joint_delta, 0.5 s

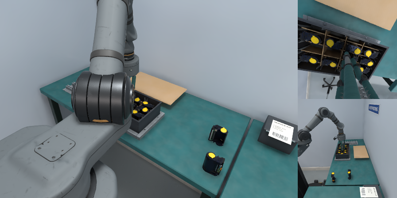R joints -5 -29 45 99 -12 42 -35, 542 236 93, 1 -1 -100, 86 -51 1, 26. Torso joints 799. Base. Camera -7 -240 613, 68 45 -58, 57 -82 4

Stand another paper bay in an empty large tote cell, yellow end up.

R577485422620511448447507 B500500500
